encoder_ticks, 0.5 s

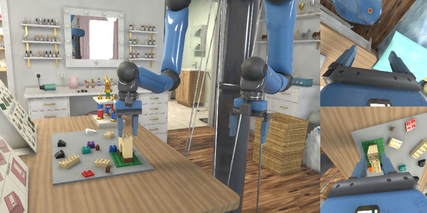R joints -10 3 104 0 -107 129, 446 -152 127, 0 -1 -100, 87 -49 0, 43. L joints 1 -29 137 0 -107 -1, 251 219 155, 0 0 -100, 0 100 0, 94. Torso joints 790. Base. Camera 1091 535 424, -75 -62 -20, -64 77 3
1934,2084,3228,2045,830,3521,43,2062,1717,3601,2048,825,2034,94,790,0,0,2048

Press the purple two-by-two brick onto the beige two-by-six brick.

2043,2075,3253,2045,815,3428,43,2061,1717,3601,2048,825,2035,94,790,0,0,2048
